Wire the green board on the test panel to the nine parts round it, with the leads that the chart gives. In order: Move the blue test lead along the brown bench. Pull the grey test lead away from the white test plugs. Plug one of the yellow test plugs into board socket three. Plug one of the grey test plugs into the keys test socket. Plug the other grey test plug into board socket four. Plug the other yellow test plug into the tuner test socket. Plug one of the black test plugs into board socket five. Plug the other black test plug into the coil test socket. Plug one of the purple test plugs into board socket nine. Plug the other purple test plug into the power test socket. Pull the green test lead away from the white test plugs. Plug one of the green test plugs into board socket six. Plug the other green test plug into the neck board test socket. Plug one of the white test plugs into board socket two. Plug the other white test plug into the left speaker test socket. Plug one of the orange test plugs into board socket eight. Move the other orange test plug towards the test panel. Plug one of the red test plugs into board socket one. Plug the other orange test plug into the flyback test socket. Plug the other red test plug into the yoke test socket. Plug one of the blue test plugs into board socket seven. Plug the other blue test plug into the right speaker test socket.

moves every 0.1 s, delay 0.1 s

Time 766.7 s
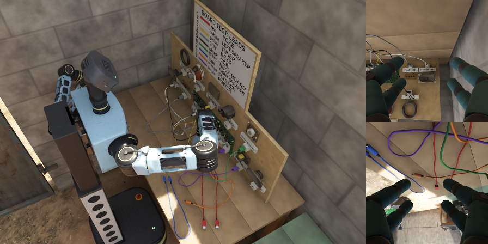C549 R516794444493583444599500487045t519470631i519530631m481530631r481470631e516723403 L383785568570567526465500594066t518541631i519459631m481459631r481541631e347778484

R496495488504525499500e498498476
R496495488504525498500e497498475
R496495488504526498500e496498474
R496495489504526498500
R496495489504526498500
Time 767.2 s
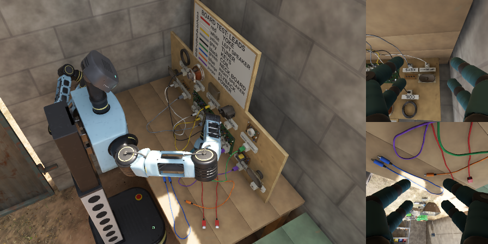C549 R514793440477586455589500455045t519470631i519530631m481530631r481470631e515722393 L383785568570567526465500594066t518541631i519459631m481459631r481541631e347778484

R495495489504526498500
R495495489503525497500
R495495490503525497500
R496496490503525497500
R496496490502526497500
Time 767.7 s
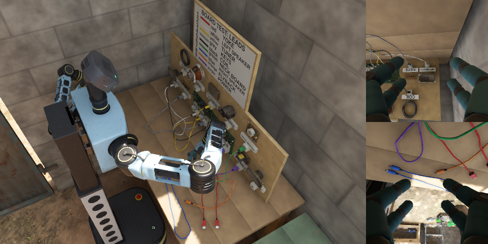C549 R512791436467589469568500427045t519470631i519530631m481530631r481470631e512723382 L383784568570567526465500594066t518541631i519459631m481459631r481541631e347778484

R496496490502526496500
R496495490502526496500
R496495491502525496500
R496495491502525496500
R496495491501525496500
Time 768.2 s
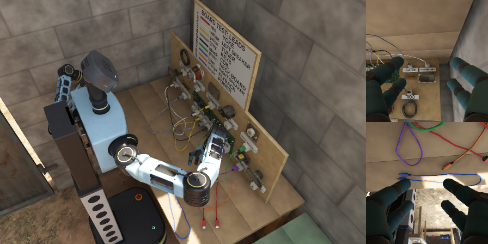C549 R511789433463592486536500407045t519470631i519530631m481530631r481470631e507724371 L383784568570567526465500594066t518541631i519459631m481459631r481541631e347778484

R496496492501524496500
R497497494500518497500
hold
hold
hold
